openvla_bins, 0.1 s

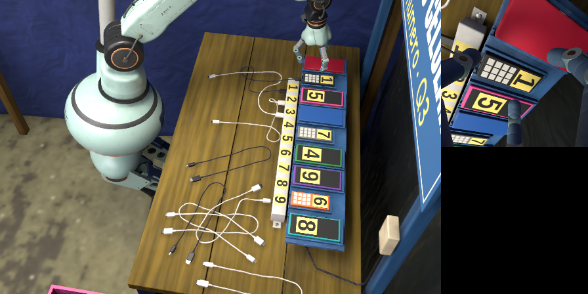R 324 -296 1626, 13 63 76, 98 6 -21, 82, tips 0 -49 147, 42 24 147, -42 24 147. Base. Camera 1232, -1 -62 -78

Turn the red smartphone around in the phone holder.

128 128 128 128 128 128 147 128 128 128 128 128 128 128 128 128 131 137 128
